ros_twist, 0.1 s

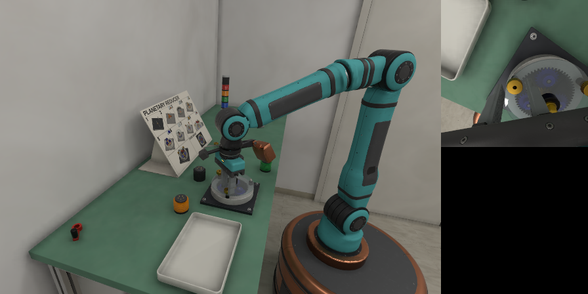R 492 338 78, 0 0 -100, 77 -64 0, 34. Camera 282 969 537, 32 -85 -42, -93 -37 4

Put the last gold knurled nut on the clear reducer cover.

twist: {linear: {x: 0.052, y: -0.093, z: 0.131}, angular: {x: 0.00, y: 0.00, z: 0.17}}
gripper: {position: 0.034}
